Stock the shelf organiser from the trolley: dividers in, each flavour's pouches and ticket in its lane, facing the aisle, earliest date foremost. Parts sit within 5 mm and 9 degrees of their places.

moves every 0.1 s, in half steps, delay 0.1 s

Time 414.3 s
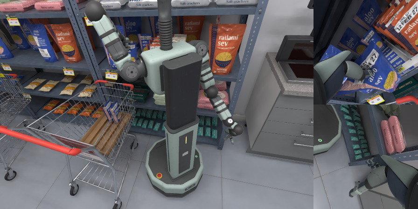C542 R614766442520597488485515598081t513490603i518589604m503590605r489590602e577677473 L441624554504597525484525404006t513469604i518451605m503450605r489455602e430543463

L546480574503514500500
L538494580
L531506581502502499500
L525514578
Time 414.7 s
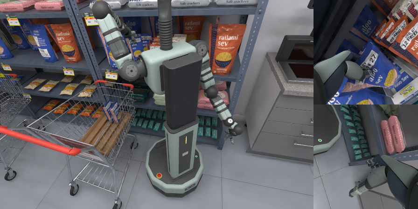C542 R614766442520597488485515598081t513490603i518589604m503590605r489590602e577677473 L450621571506596526476526407006t513469604i518451605m503450605r489455602e434547477

L522518573
L518522568502500499500
L517524564
L516524557
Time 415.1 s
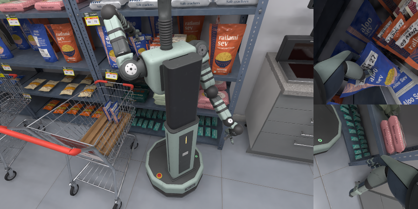C542 R614766442520597488485515598081t513490603i518589604m503590605r489590602e577677473 L454626587507596525476526407006t513469604i518451605m503450605r489455602e438555491

L514520551
L510516541
L510512531
L507508521
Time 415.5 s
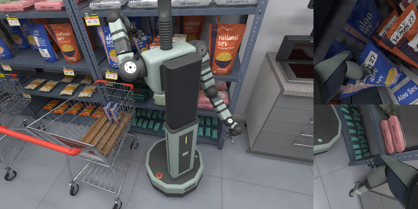C542 R614766442520597488485515598081t513490603i518589604m503590605r489590602e577677473 L457631598506596526476526407006t513469604i518451605m503450605r489455602e440563499

L505504512
hold
L499498498
hold
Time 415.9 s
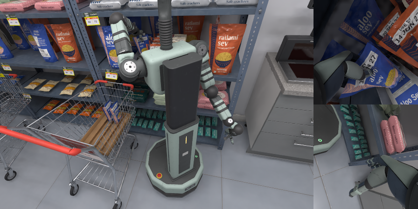C542 R615766442520597488485515598081t513490603i518589604m503590605r489590602e577677473 L458632601506596526476526407006t513469604i518451605m503450605r489455602e441565501

hold
hold
hold
L498498494
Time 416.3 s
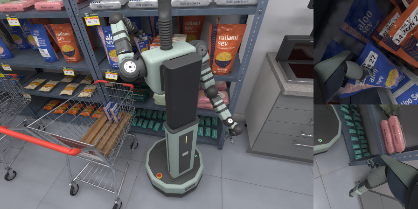C542 R614766442520597488485515598081t513490603i518589604m503590605r489590602e577677473 L457632601506596526476527407006t513469604i518451605m503450605r489455602e441565501

L496496493
L496496493
hold
hold
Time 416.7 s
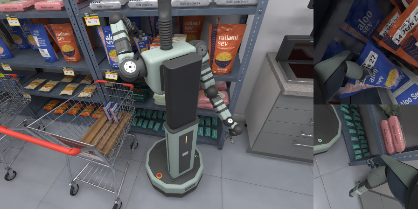C542 R614766442520597488485515598081t513490603i518589604m503590605r489590602e577677473 L457632600506596526476527407006t513469604i518451605m503450605r489455602e441564500

hold
hold
hold
hold
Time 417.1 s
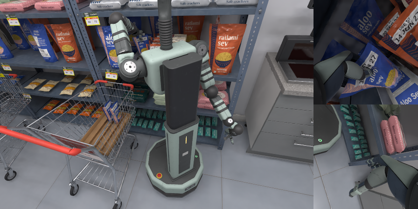C542 R614766442520597488485515598081t513490603i518589604m503590605r489590602e577677473 L457632600506596526476527407006t513469604i518451605m503450605r489455602e441564500

hold
hold
hold
hold
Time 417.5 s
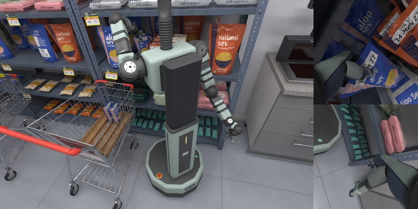C542 R614766442520597488485515598081t513490603i518589604m503590605r489590602e577677473 L457632600506596526476527407006t513469604i518451605m503450605r489455602e441564500

hold
hold
hold
hold
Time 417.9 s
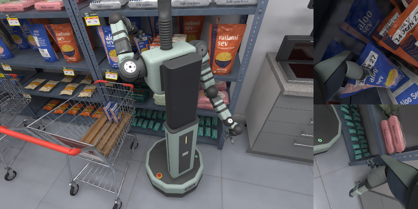C542 R614766442520597488485515598081t513490603i518589604m503590605r489590602e577677473 L457632600506596526476527407006t513469604i518451605m503450605r489455602e441564500

hold
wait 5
L497498497500502500500
L497498497500504500500
L495500497500506500500
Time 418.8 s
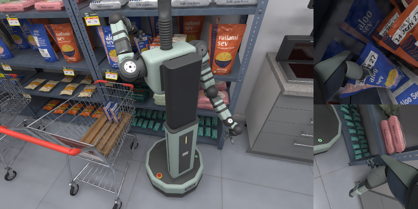C542 R615766442520597488485515598081t513490603i518589604m503590605r489590602e577677473 L457632600506596526475526407006t513469604i518451605m503450605r489455602e440565500

L493500495500508500500
L492502496500510500500
L490502498500512500500
L490506498500512500500
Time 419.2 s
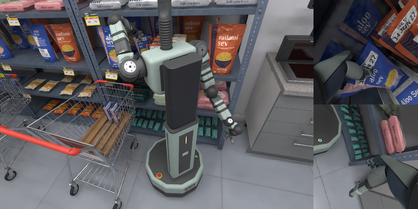C542 R614766442520597488485515598081t513490603i518589604m503590605r489590602e577677473 L456632600508596525470526408006t513469604i518451605m503450605r489455602e439566501

L492510496500510500500
L492510496502508499500
L495512497502506499500
L497514497500504500500
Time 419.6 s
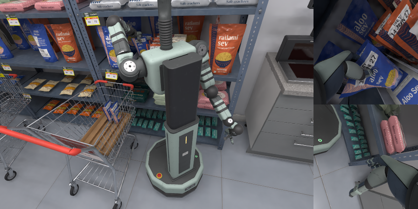C542 R614766442520597488485515598081t513490603i518589604m503590605r489590602e577677473 L454635600510596525464526411006t513469604i518451605m503450605r489455602e436568502

L499514498
L502512499500502500500
L504508502
L507504505
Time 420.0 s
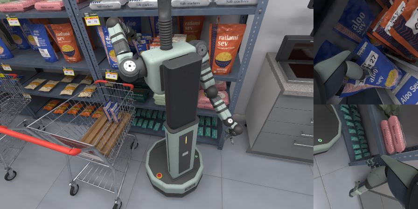C542 R614766442520597488485515598081t513490603i518589604m503590605r489590602e577677473 L454638600510596524461526412006t513469604i518451605m503450605r489455602e435571503

L510502510
L513500513
L513500513
L512500511
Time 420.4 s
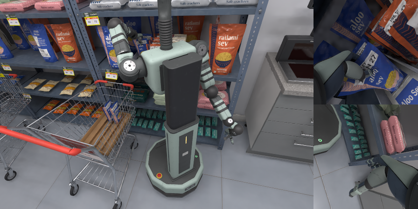C542 R614766442520597488485515598081t513490603i518589604m503590605r489590602e577677473 L456639603510596524461526412006t513469604i518451605m503450605r489455602e437573505

L509500511
L506500508
hold
L502498499
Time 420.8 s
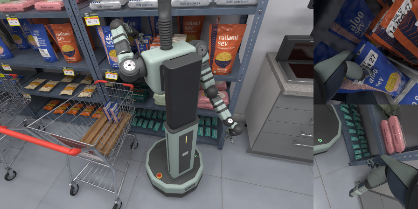C542 R614766442520597488485515598081t513490603i518589604m503590605r489590602e577677473 L458640606510597524461526412006t513469604i518451605m503450605r489455602e438575507

hold
hold
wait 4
Lt500501500i500499500m500497500r500496500
Lt500508501i500493500m500493501r500491500
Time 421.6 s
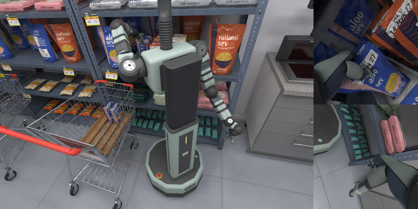C542 R614766442520597488485515598081t513490603i518589604m503590605r489590602e577677473 L458639606510596524461526412006t513469604i518451605m503450605r489455602e438575507

Lt500511501i500490500m500491501r500488500
Lt500511500
Lt500506500r500493500
Lr500496500
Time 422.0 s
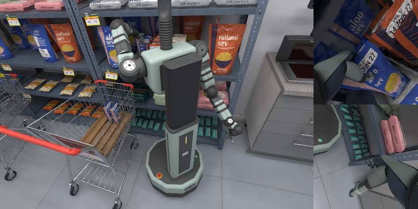C542 R614766442520597488485515598081t513490603i518589604m503590605r489590602e577677473 L458639606510596524461526412026t513480605i518441605m503441606r489443602e438575507

hold
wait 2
L500496497t500501500i500499500m500499500r500499500
L500490497503498497500t500504500i500496500m500496500r500495500
L499480496506494498500t500505500i500495500m500494500r500494500
